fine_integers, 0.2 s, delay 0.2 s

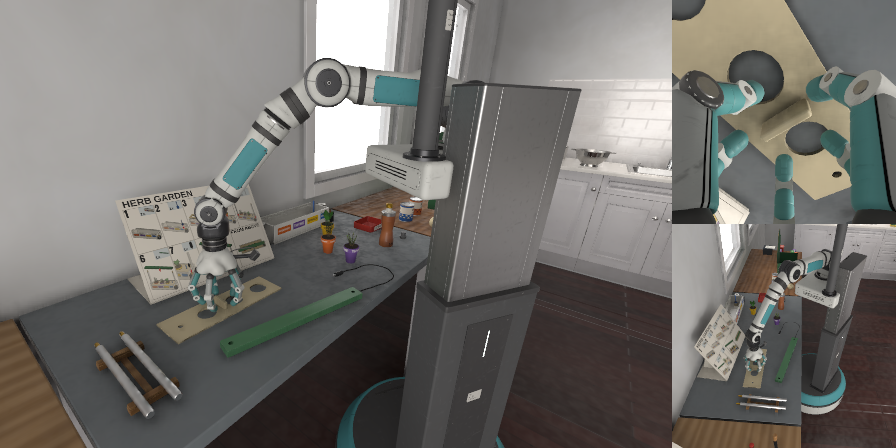R 175 624 33, 0 0 -100, -51 86 0, 68, tips 0 -40 147, 40 -13 147, 25 35 147, -25 35 147, -40 -13 147. Base. Camera -663 626 547, 87 -35 -35, -36 -93 4
17519,62379,3254,8375,-30246,-56,6806,0,-3996,14703,4044,-1346,14656,2548,3484,14668,-2513,3487,14660,-4031,-1295,14656,0,0,0

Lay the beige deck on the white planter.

17517,62377,2200,8378,-30256,-78,5196,0,-3004,14703,3252,-1043,14656,2076,2848,14668,-2041,2851,14660,-3241,-1047,14656,-4,4,-1
